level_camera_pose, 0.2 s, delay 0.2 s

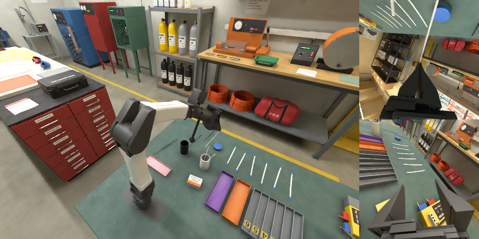R 549 542 145, -28 30 91, 73 -56 40, 75. L 191 497 522, 88 46 11, -22 19 96, 2. Camera 656, 0 64 77, 100 0 0
R637635286472530591573444540075 L548624380588546511478519596002

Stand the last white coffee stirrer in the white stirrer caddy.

L548616369597523500497515599000
